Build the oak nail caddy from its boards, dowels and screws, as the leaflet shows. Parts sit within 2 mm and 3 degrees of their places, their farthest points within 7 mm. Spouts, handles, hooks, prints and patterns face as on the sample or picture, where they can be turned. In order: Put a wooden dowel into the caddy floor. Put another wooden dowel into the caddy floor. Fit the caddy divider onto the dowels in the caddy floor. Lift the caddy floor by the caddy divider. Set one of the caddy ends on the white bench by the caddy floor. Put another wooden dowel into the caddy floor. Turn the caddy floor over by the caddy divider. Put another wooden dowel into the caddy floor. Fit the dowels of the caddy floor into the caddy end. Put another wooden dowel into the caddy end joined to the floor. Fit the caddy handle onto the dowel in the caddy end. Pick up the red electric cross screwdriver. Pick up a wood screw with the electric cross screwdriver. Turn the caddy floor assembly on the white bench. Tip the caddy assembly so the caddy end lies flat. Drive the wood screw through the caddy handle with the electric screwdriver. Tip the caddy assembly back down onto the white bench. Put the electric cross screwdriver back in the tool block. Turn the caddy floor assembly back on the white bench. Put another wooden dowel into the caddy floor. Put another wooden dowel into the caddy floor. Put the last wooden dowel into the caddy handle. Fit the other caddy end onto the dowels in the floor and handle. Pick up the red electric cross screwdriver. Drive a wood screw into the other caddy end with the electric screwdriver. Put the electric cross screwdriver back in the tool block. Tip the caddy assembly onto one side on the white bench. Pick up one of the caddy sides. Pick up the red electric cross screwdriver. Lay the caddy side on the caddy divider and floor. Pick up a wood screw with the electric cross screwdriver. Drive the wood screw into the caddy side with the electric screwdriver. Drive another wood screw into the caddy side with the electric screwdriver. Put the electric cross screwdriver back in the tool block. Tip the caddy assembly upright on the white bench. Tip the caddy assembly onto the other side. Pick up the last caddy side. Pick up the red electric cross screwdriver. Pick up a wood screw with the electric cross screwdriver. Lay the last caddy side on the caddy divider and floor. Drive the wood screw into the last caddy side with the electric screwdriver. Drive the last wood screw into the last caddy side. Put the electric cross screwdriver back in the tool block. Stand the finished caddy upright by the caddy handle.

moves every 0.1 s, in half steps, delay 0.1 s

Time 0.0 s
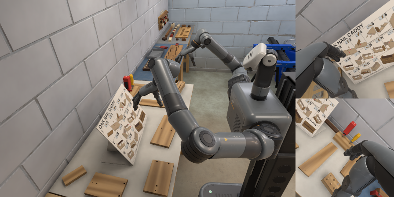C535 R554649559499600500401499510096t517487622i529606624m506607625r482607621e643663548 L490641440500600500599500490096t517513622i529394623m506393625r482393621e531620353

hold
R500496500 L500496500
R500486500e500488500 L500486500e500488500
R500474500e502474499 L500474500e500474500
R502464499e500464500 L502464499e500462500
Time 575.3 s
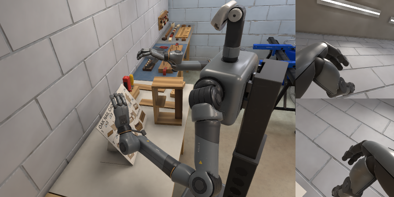C535 R481627534413549500452413491067t517505624i527589625m506589625r484589621e618649552 L454635442461491591489599504041t517482623i526424625m506424624r485423621e537662346

R461526531489530481500
R461528531489528478500e458434538
R459528532491524474500
R460526534490522473500
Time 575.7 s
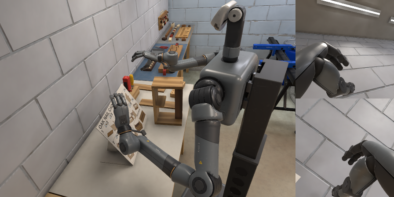C535 R472634542423562513438422509067t517505624i527589625m506589625r484589621e609637559 L454635442460491591489599504041t517482623i526424625m506424624r485423621e537662346

R462526533491520470500
R461526531492518469500
R461526531491514467500
R461526531490512465500
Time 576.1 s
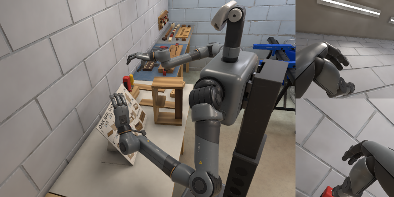C535 R465640549439577517426437522067t517505624i527589625m506589625r484589621e600628562 L454635442460491591489599504041t517482623i526424625m506424624r485423621e537662346

R459524532490508465500
R459524532490506465500
R461524531490502465500
R462524530489498464500
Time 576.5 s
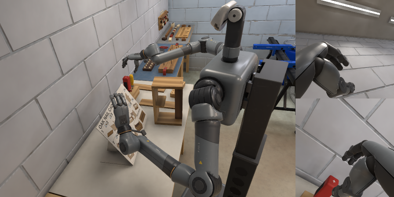C535 R455647556466593512412464531067t517505624i527589625m506589625r484589621e583617561 L454635442460491591489599504041t517482623i526424625m506424624r485423621e537662346

R465526530488498467500
R467528526489498471500e432468475
R472534520491498477500e444484474
R481538514494498485500
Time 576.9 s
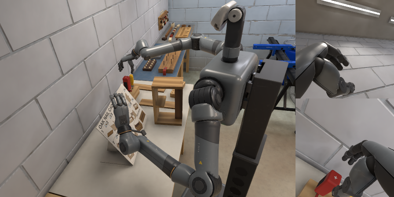C535 R449654562487599503406487531067t517505624i527589625m506589625r484589621e569611555 L454635442460491591489599504041t517482623i526424625m506424624r485423621e537662346

R490546510497498490500
R496542505
R498530501
R500518500
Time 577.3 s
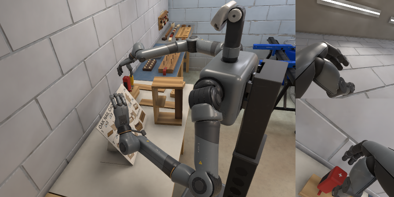C535 R447662563492600502405492530067t517505624i527589625m506589625r484589621e565614553 L454635442461491591489599504041t517482623i526424625m506424624r485423621e537662346

R500508500
hold
hold
hold
R500502500500502500500
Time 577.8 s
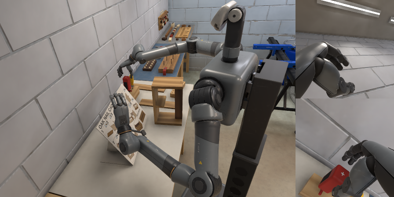C535 R447663563492600502405492530067t517505624i527589625m506589625r484589621e565615553 L454635442461491591489599504041t517482623i526424625m506424624r485423621e537662346

R502504499501504502500
R500512497502504503500
R501518494504504502500
R500528497503504500500
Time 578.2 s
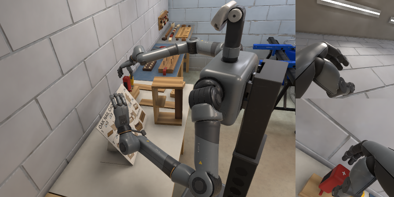C535 R447666563491599504406490533067t517505624i527589625m506589625r484589621e565616553 L454635442461491591489599504041t517482623i526424625m506424624r485423621e537662346

R499534498501504502500
R497538500501502502500
R497542500
R497540502
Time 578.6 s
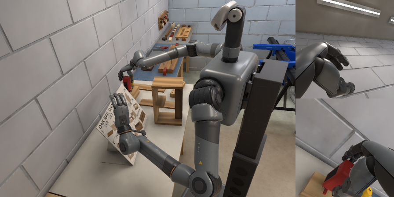C535 R447674563490599505407489535067t517505624i527589625m506589625r484589621e565620552 L454635442461491591489599504041t517482623i526424625m506424624r485423621e537662346

R498536504e495510494
R498530501
R498520501
R500514500
